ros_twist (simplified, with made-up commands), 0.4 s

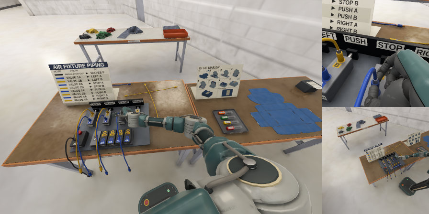R 632 64 926, 28 54 -79, 95 -30 13, 1, tips 21 36 104, 18 60 109, 7 43 65, -10 41 59, -20 37 55. Base. Head -23 50. Camera 122 -32 1562, 59 -25 -77, -39 -92 0

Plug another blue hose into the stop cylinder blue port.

twist: {linear: {x: -0.003, y: -0.001, z: -0.027}, angular: {x: 0.01, y: -0.07, z: -0.02}}
gripper: {position: 0.000}
thumb: {thumb_x: 0.000, thumb_y: 0.000, thumb_z: 0.000}
index: {index_x: 0.000, index_y: 0.000, index_z: 0.000}
middle: {middle_x: 0.000, middle_y: 0.000, middle_z: 0.000}
ring: {ring_x: 0.000, ring_y: 0.000, ring_z: 0.000}
little: {little_x: 0.000, little_y: 0.000, little_z: 0.000}
cmd_vel: {linear: {x: 0.000, y: 0.000}, angular: {z: 0.000}}
head: {pan: 0.00, tilt: 0.00}
